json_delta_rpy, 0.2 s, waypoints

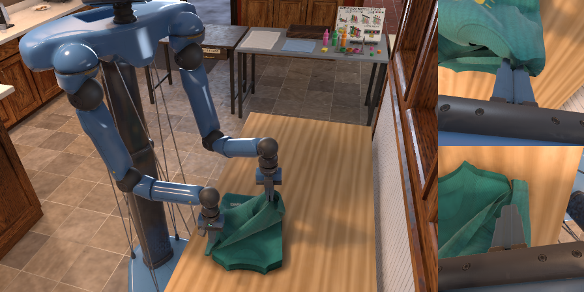R 426 -10 912, 0 0 -100, -78 -63 0, 0. L 517 216 1049, 10 -1 -100, 77 63 7, 5. Base. Camera 1172 -585 2034, -62 53 -58, 67 74 -4

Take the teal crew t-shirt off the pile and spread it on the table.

{"right": {"position": {"x": 2.1, "y": 7.0, "z": -14.3}, "rotation": {"roll": 0.1, "pitch": -0.1, "yaw": 0.0}}, "left": {"position": {"x": 0.0, "y": 0.1, "z": 0.2}, "grip": 0.07}, "base": {"forward": -0.1, "left": 0.1, "turn_left": 0.0}}
